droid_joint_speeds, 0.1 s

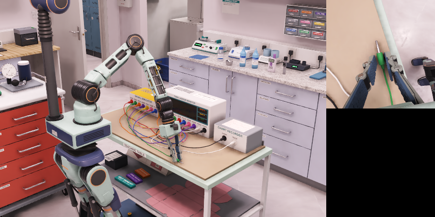R joints -3 54 -44 123 80 17 -8, 344 -319 36, -1 -34 -94, -100 6 -1, 22. Torso joints 432. Base. Camera -983 -1633 1036, 64 68 -36, 73 -69 0

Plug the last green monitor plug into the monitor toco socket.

[0.11, -0.06, 0.07, 0.02, 0.11, -0.02, -0.17, 1.00, -0.001, 0.000, 0.000, 0.00]
